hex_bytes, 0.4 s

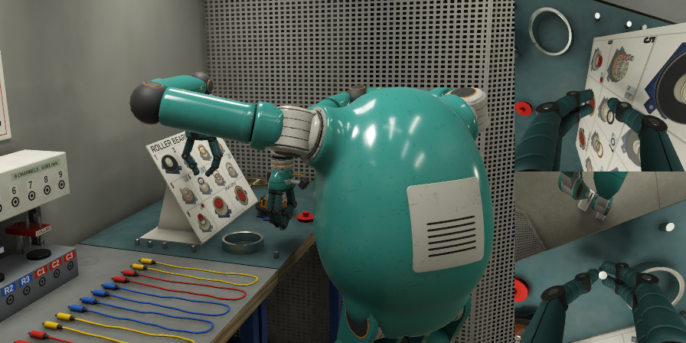R 53 522 1578, -1 100 0, -62 -1 -78, 3, tips 0 -10 145, 12 10 146, -12 10 147. L -164 397 1678, -1 100 0, -98 -1 20, 20, tips 0 19 146, 12 -17 147, -12 -18 147. Base. Camera 577, -1 24 97, 100 3 0

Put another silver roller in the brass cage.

4C346771B800800800FFF800800800800800800800800800800800800800800800D78800800800800800800800800800800800800
